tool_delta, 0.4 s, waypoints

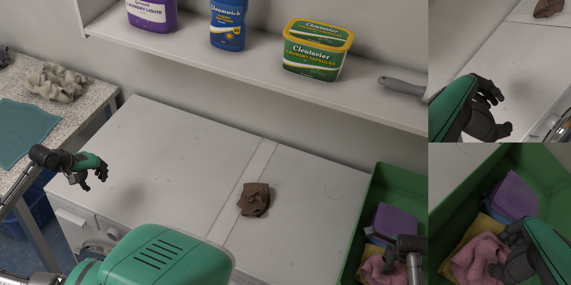R 504 1163 621, -10 98 -19, 44 21 87, 32, tips 15 22 125, 21 67 127, 4 69 127, -14 73 124, -28 75 109. L -362 1060 838, 1 100 1, -70 1 -72, 38, tips 15 -20 125, 21 -73 125, 4 -73 125, -13 -73 122, -27 -75 110. Base. Camera 2066, 0 72 69, 100 0 0

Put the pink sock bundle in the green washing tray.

R500520487485500500520t501489500i500510499m500509498r501506499l500506500 L501500500500500501499t500501500i500500500m500500500r500500500l500500500 B500500500
